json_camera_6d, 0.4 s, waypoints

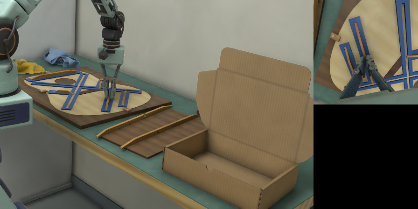R -179 -43 1786, -7 94 34, -100 -7 -2, 6. Base. Camera 633, 8 -94 -34
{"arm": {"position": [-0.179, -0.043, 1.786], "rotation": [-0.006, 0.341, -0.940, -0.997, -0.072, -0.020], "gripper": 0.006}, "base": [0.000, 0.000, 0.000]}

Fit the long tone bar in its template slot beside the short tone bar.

{"arm": {"position": [-0.179, -0.043, 1.786], "rotation": [-0.005, 0.339, -0.941, -0.997, -0.072, -0.020], "gripper": 0.020}, "base": [0.000, 0.000, 0.000]}
